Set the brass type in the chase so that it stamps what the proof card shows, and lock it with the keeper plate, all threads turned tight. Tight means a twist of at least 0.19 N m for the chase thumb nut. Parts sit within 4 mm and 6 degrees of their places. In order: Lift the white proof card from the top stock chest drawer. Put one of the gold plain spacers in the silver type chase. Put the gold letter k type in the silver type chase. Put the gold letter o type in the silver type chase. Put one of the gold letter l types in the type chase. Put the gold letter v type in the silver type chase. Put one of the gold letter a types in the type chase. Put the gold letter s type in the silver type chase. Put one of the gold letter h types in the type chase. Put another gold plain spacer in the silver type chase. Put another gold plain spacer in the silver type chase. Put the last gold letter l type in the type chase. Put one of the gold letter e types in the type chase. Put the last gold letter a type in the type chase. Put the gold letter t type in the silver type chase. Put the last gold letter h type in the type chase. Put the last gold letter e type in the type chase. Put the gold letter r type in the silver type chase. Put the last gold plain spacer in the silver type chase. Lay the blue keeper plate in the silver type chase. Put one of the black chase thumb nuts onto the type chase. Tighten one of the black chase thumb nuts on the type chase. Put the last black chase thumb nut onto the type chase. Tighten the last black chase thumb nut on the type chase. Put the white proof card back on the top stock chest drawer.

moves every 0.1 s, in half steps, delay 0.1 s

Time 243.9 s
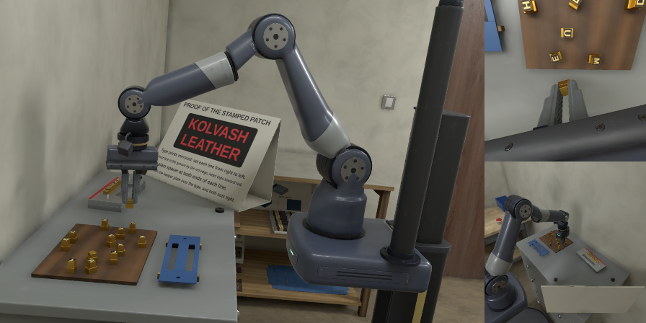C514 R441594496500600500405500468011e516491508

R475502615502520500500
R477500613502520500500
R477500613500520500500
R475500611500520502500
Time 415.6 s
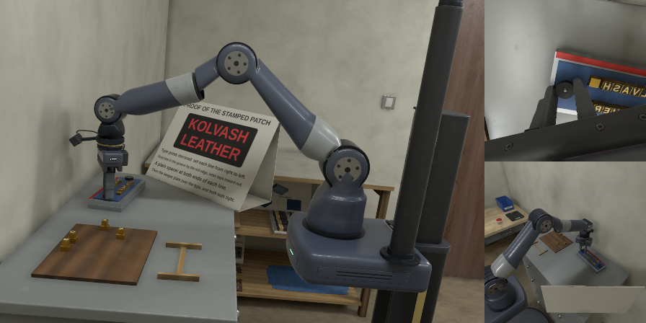C514 R419604525500600500466500594024e499507522

R504502500498614500500
R504502500498606500500
R504502500500586500500
R504502500500572500500
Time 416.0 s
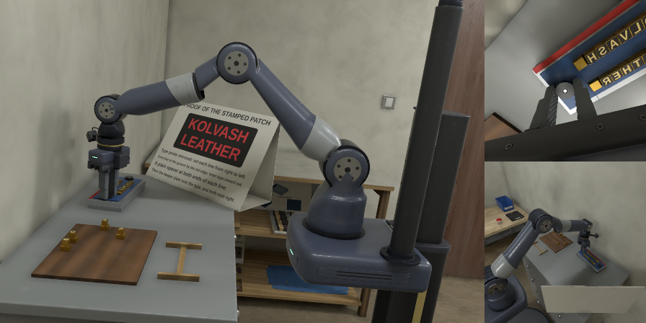C514 R419604525500600500545500590024e499507522

R504502500498568500500
R504500500498566500500
R504500502500566500500
R504500502500566500500
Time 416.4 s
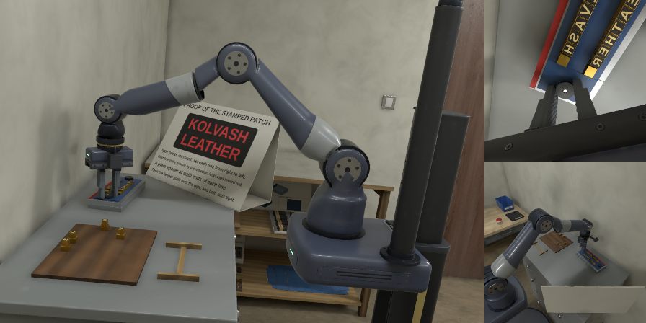C514 R419604525500600500583500556024e499507522

R504500502500568500500
R504500500500568500500
R504500500500568500500
R504500502500568500500
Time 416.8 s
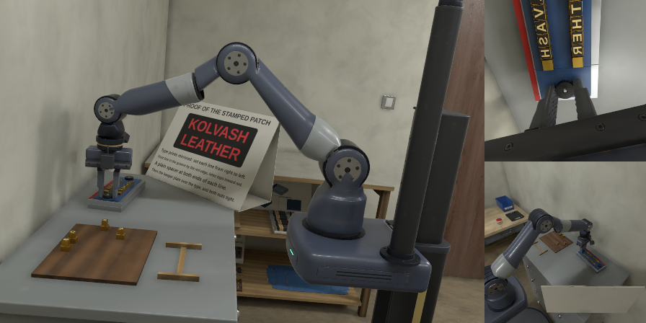C514 R419604525500600500600500508024e498507522

R504500502498568500500
R504500502498558500500
R504500502500540500500
R504500500500498500500
